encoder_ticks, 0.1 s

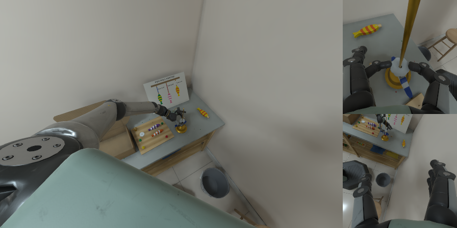R joints 64 116 -62 114 -45 44 126, 413 -467 549, 50 58 -65, 87 -35 35, 126, tips 0 -75 145, 23 74 147, 0 74 147, -23 74 147. L joints 55 31 -98 48 -12 35 139, 654 147 121, 30 -75 -59, -93 -37 -1, 33, tips 0 27 129, 23 -78 145, 0 -24 131, -23 -89 140. Torso joints 926. Base. Head 23 52. Camera 123 28 887, 57 24 -78, 39 -92 0
2777,3373,1344,3345,1531,2549,3483,126,0,-75,145,23,74,147,0,74,147,-23,74,147,2676,2406,933,2595,1907,2445,3635,33,0,27,129,23,-78,145,0,-24,131,-23,-89,140,926,0,0,2048,2308,2635

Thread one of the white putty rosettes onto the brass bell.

2777,3373,1345,3345,1531,2549,3483,126,0,-75,145,23,74,147,0,74,147,-23,74,147,2676,2406,933,2595,1907,2443,3635,31,0,29,133,23,-84,142,0,-27,131,-23,-91,138,926,0,0,2048,2308,2635
